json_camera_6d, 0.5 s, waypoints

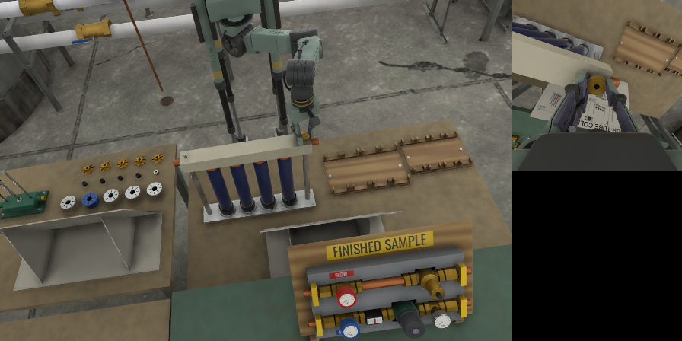R 151 -109 1257, 13 59 79, 91 -39 14, 28. Base. Camera 2007, -13 -59 -79
{"arm": {"position": [0.151, -0.109, 1.257], "rotation": [-0.396, -0.703, 0.591, 0.908, -0.394, 0.140], "gripper": 0.028}, "base": [0.000, 0.000, 0.000]}

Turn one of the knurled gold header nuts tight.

{"arm": {"position": [0.150, -0.109, 1.257], "rotation": [-0.375, -0.712, 0.594, 0.917, -0.377, 0.127], "gripper": 0.042}, "base": [0.000, 0.000, 0.000]}
